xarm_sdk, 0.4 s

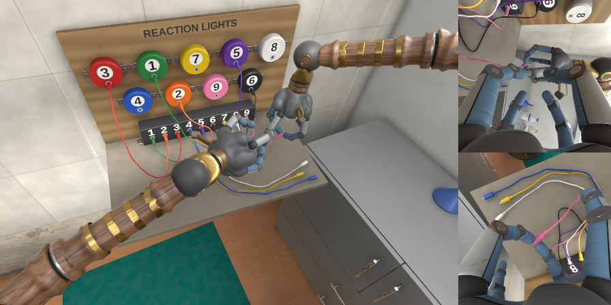R 719 -234 137, -8 12 -99, 91 42 -2, 7, tips 0 -13 163, 116 0 177, 0 13 163, -115 0 177. L 650 -92 240, 51 -79 -34, 73 18 66, 54, tips 0 37 179, 37 0 179, 0 -37 179, -37 0 179. Base. Camera 169 184 821, 60 -24 -77, -33 -94 4
right.set_servo_cartesian([719.2, -233.8, 137.4, -178.6, -8.3, 114.8])
right.set_gripper_position(28)
right.move_thumb(0.0, -12.9, 162.6)
right.move_index(115.9, 0.2, 177.1)
right.move_middle(0.1, 13.3, 162.7)
right.move_ring(-114.8, 0.2, 177.0)
left.set_servo_cartesian([650.0, -92.4, 240.2, 117.1, 41.9, 51.5])
left.set_gripper_position(235)
left.move_thumb(0.0, 36.9, 179.2)
left.move_index(36.5, 0.4, 178.7)
left.move_middle(0.1, -36.8, 178.6)
left.move_ring(-36.6, 0.2, 178.6)
base.move(0.0, 0.0, 0.0)

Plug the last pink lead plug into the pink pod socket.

right.set_servo_cartesian([728.2, -215.5, 160.6, -179.6, -10.9, 122.7])
right.set_gripper_position(0)
right.move_thumb(0.0, -5.5, 157.6)
right.move_index(116.1, 0.2, 176.9)
right.move_middle(0.2, 1.7, 154.8)
right.move_ring(-115.6, 0.2, 176.9)
left.set_servo_cartesian([650.0, -92.5, 240.0, 117.0, 42.0, 51.4])
left.move_index(36.7, 0.4, 178.9)
left.move_middle(0.1, -36.7, 178.8)
left.move_ring(-36.7, 0.2, 178.8)
base.move(-0.1, 0.1, 0.0)
